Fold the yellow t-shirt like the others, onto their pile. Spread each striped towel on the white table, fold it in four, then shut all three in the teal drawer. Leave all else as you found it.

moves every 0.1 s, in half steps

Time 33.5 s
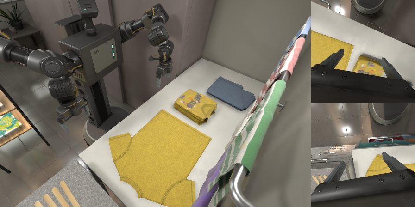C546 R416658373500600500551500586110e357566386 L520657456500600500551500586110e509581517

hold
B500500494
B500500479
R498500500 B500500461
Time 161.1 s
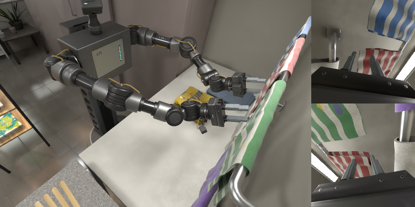C546 R588603346580457458538590480041e469614375 L626607389570458442468409527041e555616487

R513494492 L514492488
R507496497
hold
hold
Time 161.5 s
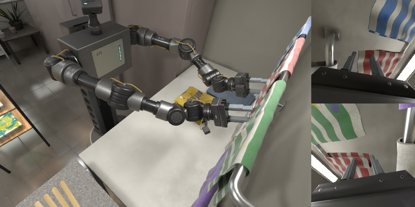C546 R590602344580458458538591480041e471616378 L627606388570458442468409527041e554616485

hold
hold
hold
R502494500498502498497 L505492497495500493497
R502490500497502493490 L505486495490500488490
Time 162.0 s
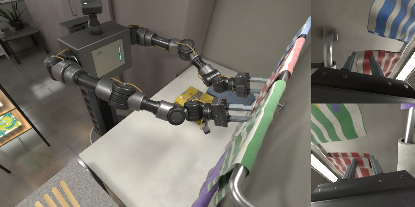C546 R590601344579456457538590480033e471616378 L628605387569455443465411529041e554617484

R504492499495500491500 L505488493490500488500
R503496496495500491490 L505494495491500491490
R502496500 L503496496495500493490
R502496502498500498490 L502500498498500498490
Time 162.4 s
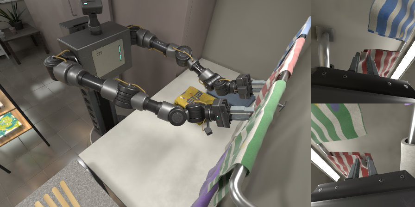C546 R591600344577452458542588477015e474622385 L629604386566449445460414533017e549624476

R502496498498500500490 L502496498500500500493
R502498500500500500500e506508515
Re501500504
Re503496496
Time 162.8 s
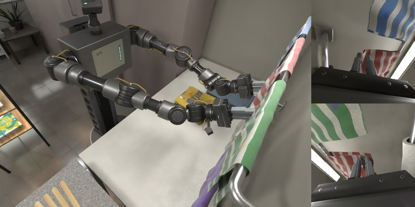C546 R591600344577452459543588477013e475624388 L629603386566449445461414533014e548624475

hold
R498498500500500500493e498502500 L500498500500500500486
R500498500500500500493e500498500
R500500500500500500493e498496498
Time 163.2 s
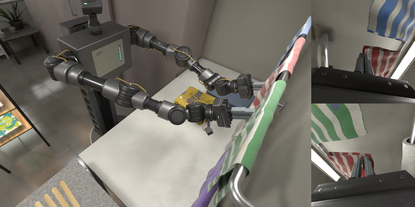C546 R591600344577452459542588477011e475624388 L629603386566449445461414533002e548624475

R500498500498500500494e500496500
R500500500500500500494e498498500
R500500500500500500495e504502503
Re500500500
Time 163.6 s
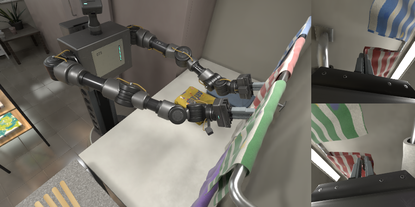C546 R591600344577452459543588477011e475623388 L629603386566449445461414533002e548624475

hold
L500500500
hold
hold
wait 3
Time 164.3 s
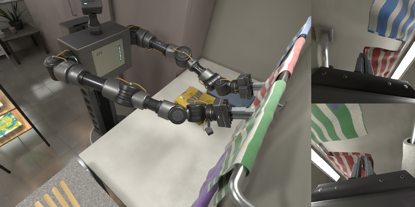C546 R591600344577452459543588477011e475623387 L629603386566449445461414533002e548624475

R501504496503500507500 L500496502505500505500
R498498500506498513500 L495490503510502512500
R491488505511496520500 L490480511515502518500
R484478512514492526500 L482476511523504524500
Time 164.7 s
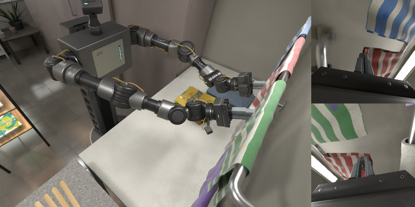C546 R591600344581459457536591481011e471615378 L629602387569457442467410528002e553616483

R478476513516492531500 L476470515526506526500
R476476515515492533500 L471468516526506528500
R475478517515492535500 L469470516526506530500e514422569
R473478516515492533500 L469470518526506528500e506426557
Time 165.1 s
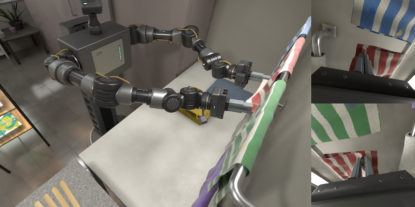C546 R587596346589481459517598492011e460598365 L624597389573480434485402513002e558601498

R469476516515492533500 L467468519526506528500
R465474517515492533500e460436484 L465468521528506528500
R461468520515492535500 L460466522528504528500
R454464521513490536500 L456464526528504528500
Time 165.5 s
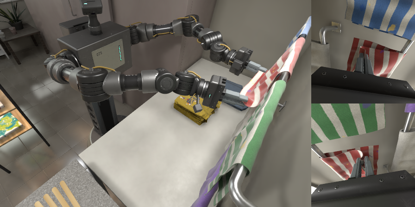C546 R580591350593505463496600502011e453586361 L617590393571505430503400496002e557588506

R448460523513490536500 L449458527528504526500
R442456526513490536500 L443456528528506526500
R437456527513492536500 L439458529528506526500
R433458530513492536500 L436460533528506526500e461424492
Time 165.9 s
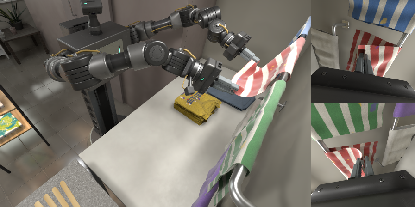C546 R569582355591529471472596508011e446573362 L606582399566529431520404478002e553575507

R432466532511492534500 L436466535527504524500e459428492
R432472532509492532500 L434474535525504522500
R432478532508494527500 L434480533521502519500
R432480532507494523500 L432480532518502515500
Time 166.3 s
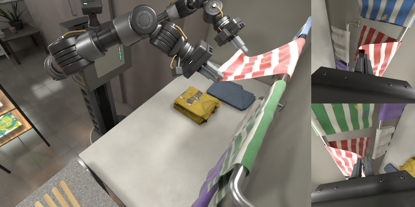C546 R556576361584549478452587513010e441562366 L593576405558549435533413463002e546563507

R432484534505496519500 L430482534516502513500
R428484536505496519500e463462507 L428484536516504513500e470456514
R426488537505496519500e463462507 L426488535514504514500e463448519
R426490537503496519500e458460510 L426492535514504512500e458444524
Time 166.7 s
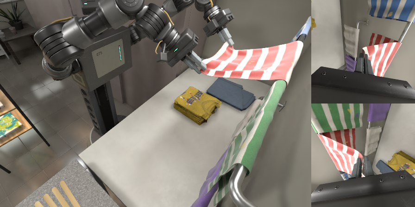C546 R542573368578560482441580514010e434555367 L580573412552560439539420455002e540555509

R436494533504496515500e460464510 L435496531513502510500e460452522
R454496523502498510500e466468511 L452498523511502508500e467464515
R476502513503498509500e480480509 L474500512e480480509
R493502505
